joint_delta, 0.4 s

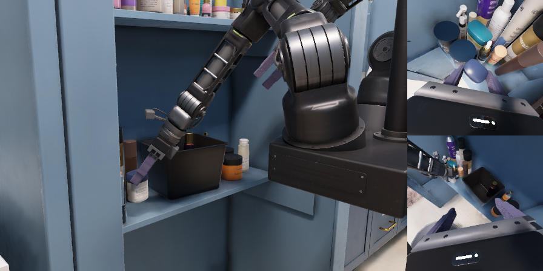R joints 9 -18 9 144 23 23 100, 430 -135 396, 52 39 -76, 77 -61 21, 110. L joints -49 73 -53 111 139 -1 108, 577 235 125, 44 39 -81, 66 -75 0, 61. Torso joints 535. Camera -319 839 476, 70 -68 -21, -69 -72 1

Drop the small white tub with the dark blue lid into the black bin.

L469290521542448364420490
